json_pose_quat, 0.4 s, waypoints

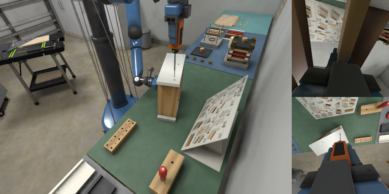R 678 108 1299, 4 2 -100, 48 -88 0, 46. L 571 196 949, 71 70 2, -70 71 0, 22. Base. Camera 1136 -266 1557, -64 31 -70, 49 87 -7
{"right": {"position": [0.678, 0.108, 1.299], "rotation": [0.006, -0.969, -0.247, -0.020], "gripper": 0.046}, "left": {"position": [0.571, 0.196, 0.949], "rotation": [0.661, -0.265, 0.648, 0.270], "gripper": 0.022}, "base": [0.000, 0.000, 0.000]}

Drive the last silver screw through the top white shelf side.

{"right": {"position": [0.679, 0.108, 1.289], "gripper": 0.037}, "left": {"position": [0.571, 0.196, 0.948], "rotation": [0.655, -0.266, 0.655, 0.265], "gripper": 0.000}}
